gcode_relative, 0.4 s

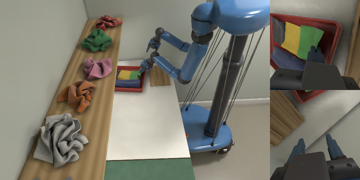R 533 -164 896, 37 0 -93, 93 0 37, 60. L 560 18 808, 58 1 -81, -79 -21 -57, 4. Base. Camera -33 1249 1855, 35 -65 -68, -91 -41 -8

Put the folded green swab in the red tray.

T2 G91 G1 X0.0 Y0.0 Z0.0 A0.0 B0.0 C0.0 S18.7
